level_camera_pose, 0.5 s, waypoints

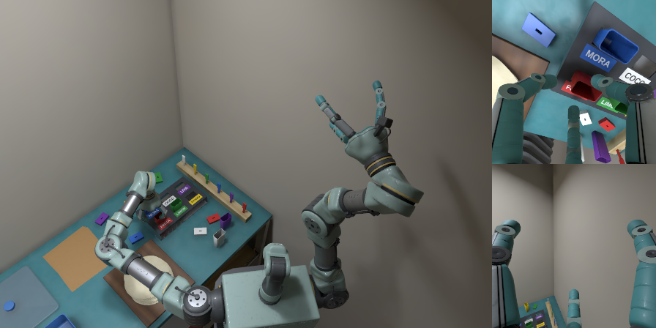R 262 552 654, -36 -18 92, 80 44 40, 142, tips 0 -82 147, 71 41 147, -71 41 147. L -305 1403 877, 2 100 2, -28 -1 96, 52, tips 0 34 147, 29 -17 147, -29 -17 147. Base. Camera 1533, 5 76 64, 100 -7 0
R566638414464482592580544540142t500500500i500500500m500500500 L424851469502600502472499596052t500500500i500500500m500500500 B500500500

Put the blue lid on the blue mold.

R565638413 L402862455501600500485500599058t500503500i503498500m497499500
